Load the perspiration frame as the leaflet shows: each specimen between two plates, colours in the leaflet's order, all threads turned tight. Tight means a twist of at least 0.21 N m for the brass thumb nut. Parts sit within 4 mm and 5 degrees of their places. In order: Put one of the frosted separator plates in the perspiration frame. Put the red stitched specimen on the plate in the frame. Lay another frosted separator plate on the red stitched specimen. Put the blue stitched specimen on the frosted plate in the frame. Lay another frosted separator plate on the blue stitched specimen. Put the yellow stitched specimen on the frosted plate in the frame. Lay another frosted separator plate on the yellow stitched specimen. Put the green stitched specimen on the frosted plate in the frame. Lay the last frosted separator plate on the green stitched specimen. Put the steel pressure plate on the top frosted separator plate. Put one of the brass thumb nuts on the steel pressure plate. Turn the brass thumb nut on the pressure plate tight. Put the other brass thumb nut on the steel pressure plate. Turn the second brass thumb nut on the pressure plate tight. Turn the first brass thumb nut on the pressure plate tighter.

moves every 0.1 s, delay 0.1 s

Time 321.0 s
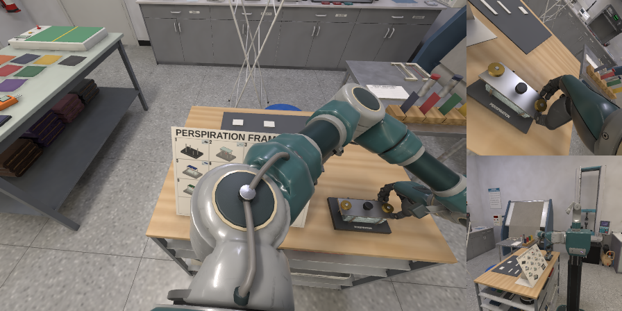C550 R618639315500600500479500598039t515520624i523573625m506573625r490540566l478540559e562564326 E414550

R498500498500452500500
R498500499500462501500
R499500499500481501500
Ri501500500
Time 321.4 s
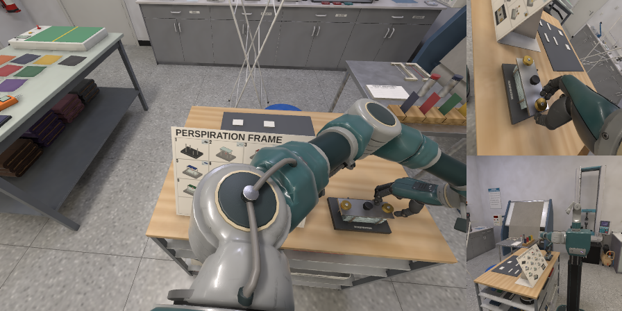C550 R618639314500600501430499571039t515520624i523573625m506573625r490541566l479540560e565567322 E414550

hold
Rt500505500i500495500m501495500
Rt500510500i500489500m501490500
Rt500511500i500488500m500489500
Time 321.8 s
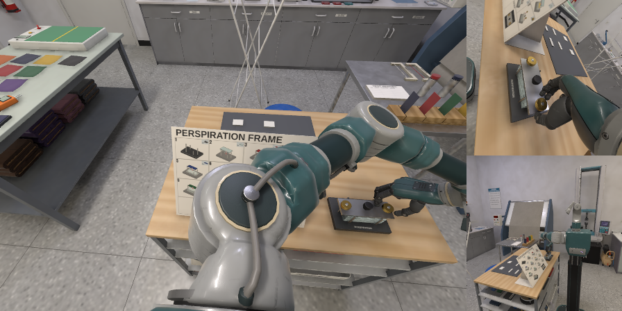C550 R618639314499600501427499568031t515524624i524570626m507569625r490541566l479540560e566567321 E414550

Rt500510500i500489500m500490500
Rt500499500i500498500m499500500
Rt501511497i498493498m500496498r500500499l500500499
Rt502524491i497488495m499490494r500500497l500500497
Rt503533486i497483493m499485493
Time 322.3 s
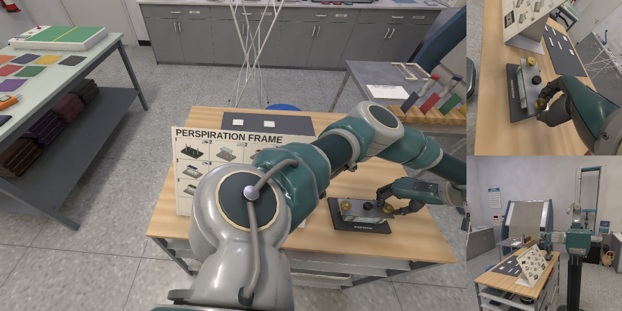C550 R618639314499600501427499569023t515526624i524565626m506563625r490541565l479540559e566567321 E414550

Rt503532487r500500497
Ri497481494m500485494r500500497l501501498
Rl501501498
Rr500500497l501501498
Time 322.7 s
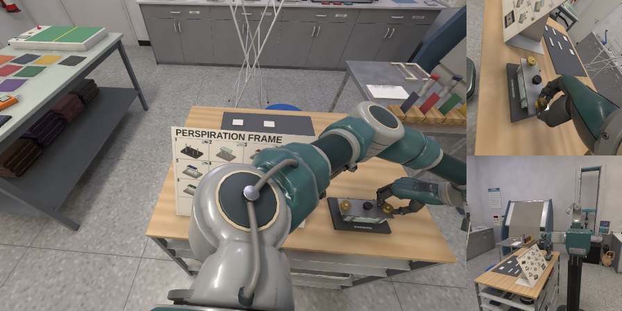C550 R618639314499600501427499569020t515528624i524564626m506562625r490540561l479540556e566567321 E414550

Rt503532487r500500497l500500498
hold
R498500500500500499500r499501497l500500498
R498500500500505499500
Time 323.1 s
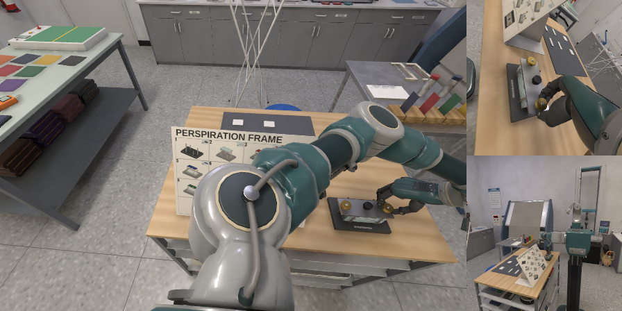C550 R618639314499600501427499569020t515528624i523564626m506562625r490541558l479540553e566567321 E414550

R498500500500515499500
R498500500500523500500i498482493r500501499l500501498
R499500500500526500500
R499500500500526500500
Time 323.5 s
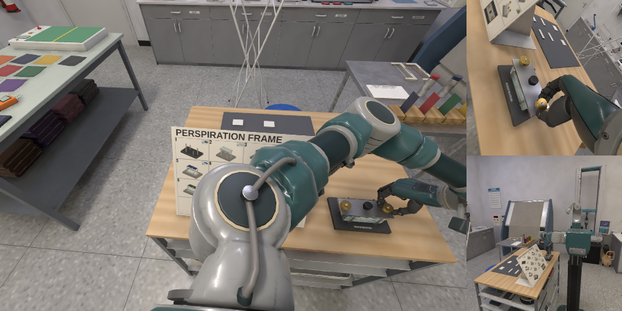C550 R618639314499600500449499586020t514528624i525563625m506562625r490542556l478541551e564565324 E414550

R498499500500523499500r500502499
R499499500500521499500
R499499500501521500500
R499499500501521500500
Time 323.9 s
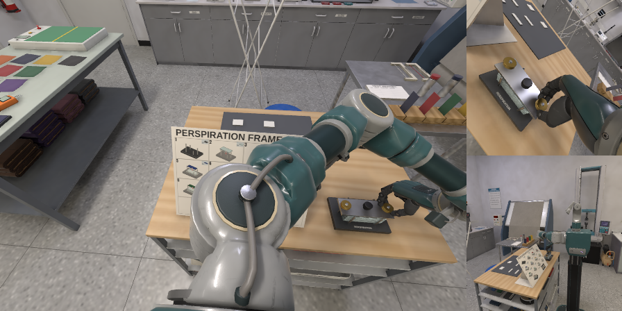C550 R618640314500600500479500598020t513527624i525562625m507562625r490543556l478542551e561563327 E414550

R499499500500520500500t507533487i496484494
R499499500500520500500
R499499500500520500500e491500509
R498499500500516500500
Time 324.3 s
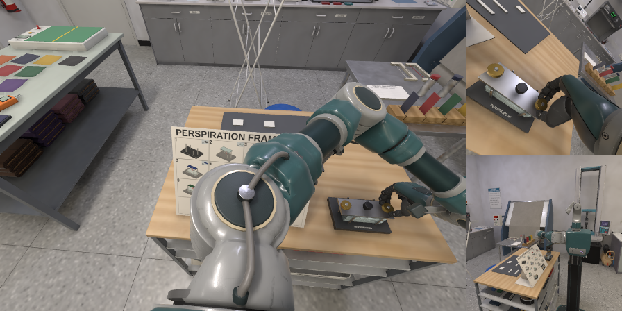C550 R618640314499600501504499600020t514527624i524563625m507562625r490543556l478542551e559562330 E414550

hold
hold
R498499501500509500500
R498499501500517500500
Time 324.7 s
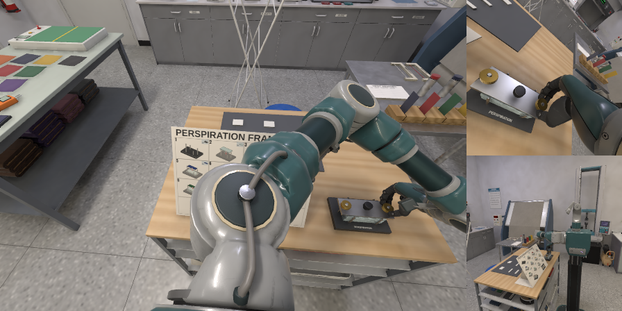C550 R617640314499600500519500598020t514527624i524563625m506562625r490543556l478542551e556562333 E414550

R498499501501520499500t508533487
R499499501501520499500
R499499501500520500500
R498499501500520500500
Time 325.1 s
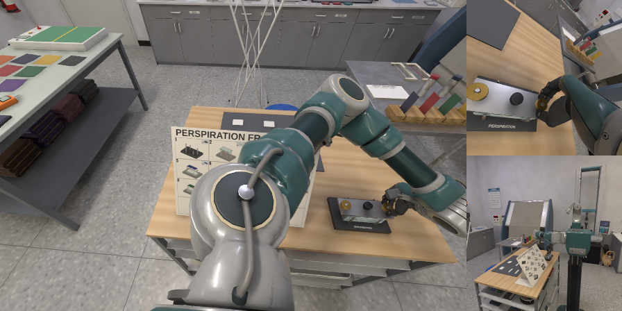C550 R618640314500600500547500588020t515527624i524563625m506562625r490543556l478542551e552560337 E414550

R498499501501520500500
R498499502501519500500
R498499502500512500500
hold
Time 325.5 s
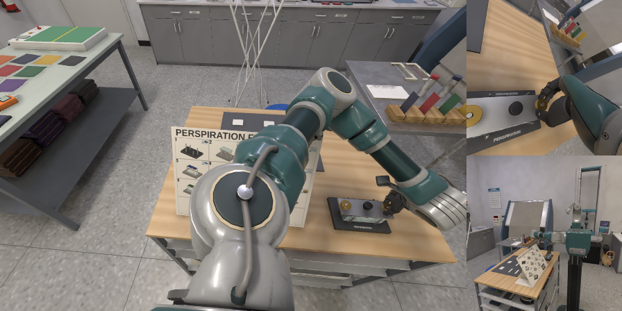C550 R618640314500600500567500574020t515527624i524563625m506562625r490543556l478542551e547559340 E414550

hold
R498499502501507500500
R498499502501515500500
R498499502501518500500
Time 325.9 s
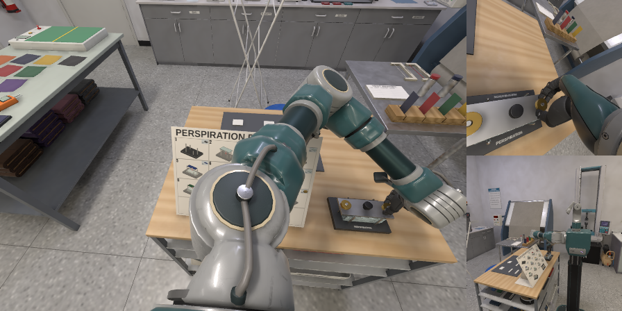C550 R618640314500600500573500568020t515527624i524563625m506562625r490543556l478542551e546559341 E414550

R498499502500518500500
R499499502500518500500
R499499502500519500500
R498499503501519500500
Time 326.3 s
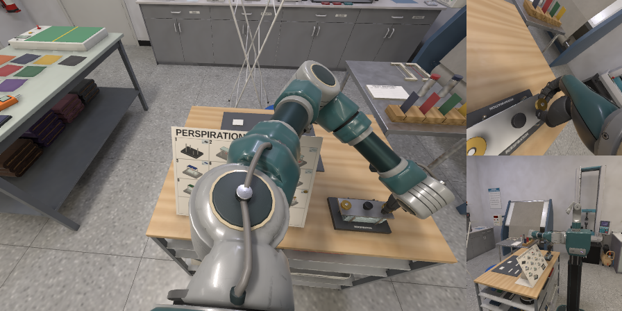C550 R618640314500600500588500547020t515527624i524563625m506562625r490543556l478542551e541558344 E414550

R499498503501517500500
R499498503500511499500
R499499503500504499500
hold
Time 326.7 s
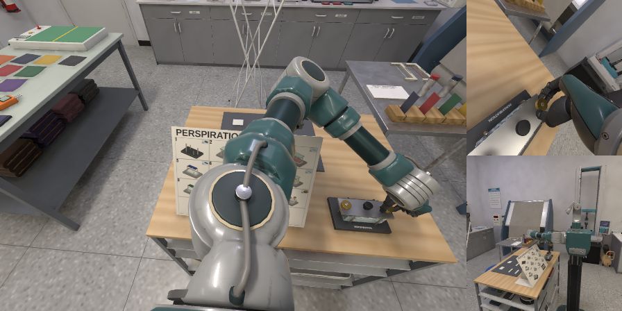C550 R618640314500600500596500527020t514527624i524563625m506562625r490543556l478542551e535557347 E414550

hold
R499499503501507500500
R499498503501514500500
R499498503501518500500
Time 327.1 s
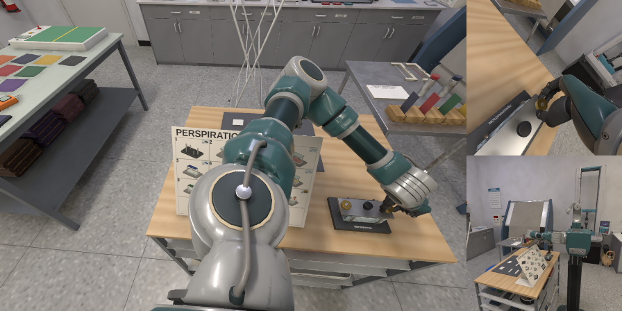C550 R618640314500600500598500521020t514527624i524563625m506562625r490543556l478542551e535557348 E414550

R499499503500518500500t508534486i497483494
R499499503500519500500
R499499503501517500500
R499499503501511500500
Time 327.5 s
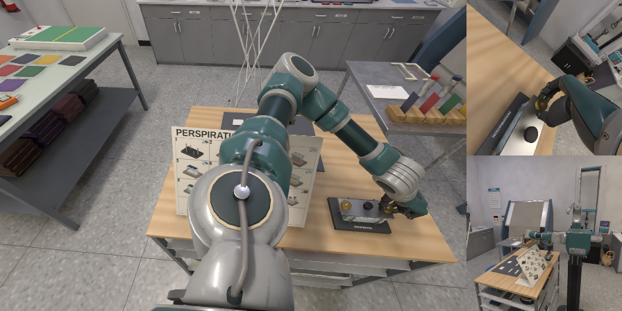C550 R618640314500600500600500494020t514528624i524563626m506562625r490543556l478542551e530556349 E414550

hold
hold
hold
R499499499500500500500
hold
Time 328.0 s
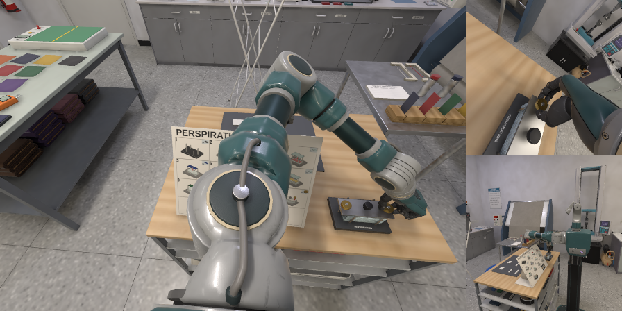C550 R618640314500600500599500487020t514528624i524563626m506562625r490543556l478542551e529556350 E414550

hold
hold
R499499499
hold
Rt508533486i496481493
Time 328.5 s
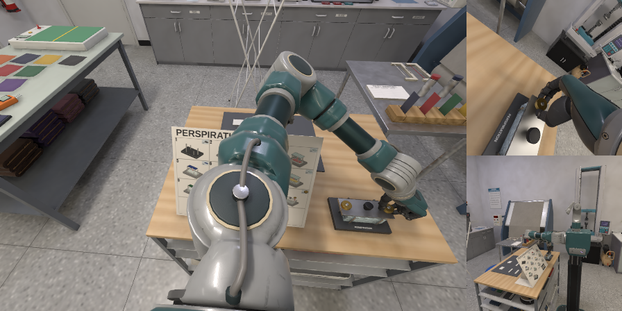C550 R618640313500600500599500487020t516528624i525564626m506562625r490543556l478542551e529556350 E414550

hold
Rt505524492i497487495m499490495
Rt500507498i500496499m500497499
Rt498500500i501500500m500501500
